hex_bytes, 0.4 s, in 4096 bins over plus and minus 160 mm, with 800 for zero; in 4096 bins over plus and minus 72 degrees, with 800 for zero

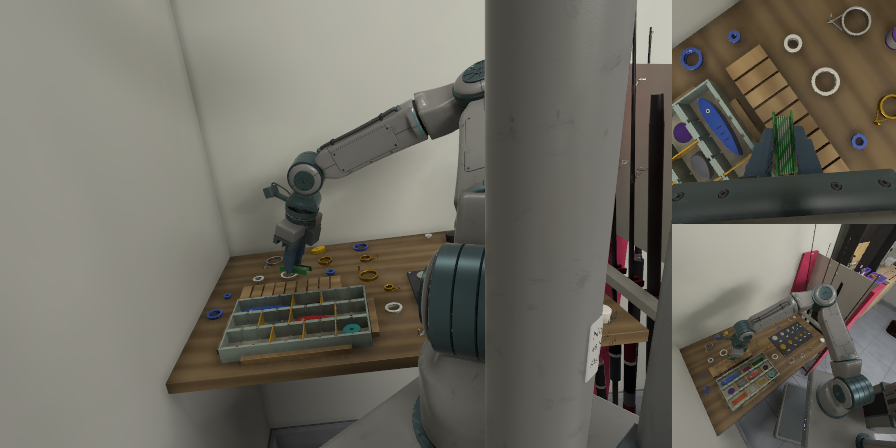R -147 406 858, -30 93 18, 50 -1 87, 21. Base. Camera 485, -4 35 93, 99 12 0

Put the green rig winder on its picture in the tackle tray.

39874F7298D68065C0D9F800800800
